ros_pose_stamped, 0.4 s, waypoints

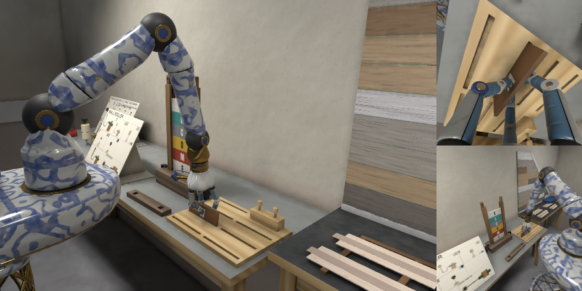R 462 -104 4, 9 0 -100, 100 -3 9, 20, tips 0 -5 145, 20 15 147, -20 15 147. Base. Camera -173 -824 497, 67 69 -27, 72 -70 2
pose: {position: {x: 0.4621, y: -0.1035, z: 0.0036}, orientation: {x: 0.718, y: 0.694, z: 0.034, w: 0.032}}
gripper: {position: 0.0202}
thumb: {thumb_x: 0.0000, thumb_y: -0.0047, thumb_z: 0.1447}
index: {index_x: 0.0200, index_y: 0.0147, index_z: 0.1470}
middle: {middle_x: -0.0199, middle_y: 0.0148, middle_z: 0.1470}
base: {forward: 0.0000, left: 0.0000, turn_left: 0.000}

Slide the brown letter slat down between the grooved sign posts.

pose: {position: {x: 0.4618, y: -0.1027, z: 0.0031}, orientation: {x: 0.718, y: 0.694, z: 0.038, w: 0.037}}
gripper: {position: 0.0048}
thumb: {thumb_x: 0.0000, thumb_y: 0.0072, thumb_z: 0.1379}
index: {index_x: 0.0191, index_y: 0.0000, index_z: 0.1439}
middle: {middle_x: -0.0190, middle_y: 0.0000, middle_z: 0.1440}
base: {forward: -0.0001, left: -0.0003, turn_left: 0.000}
